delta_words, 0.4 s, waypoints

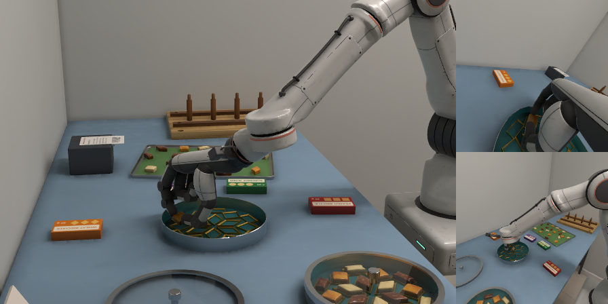R -101 504 1153, -29 96 -1, -69 -20 69, 9, tips 25 44 154, 25 85 157, 9 63 92, -14 60 82, -31 58 74. Base. Camera 526, 0 30 96, 100 0 0

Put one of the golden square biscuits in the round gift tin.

R right 1 down 6 away 1 tipaway 0 open 1t500498501i500502500m500500500r500499500l501500500 B500500500
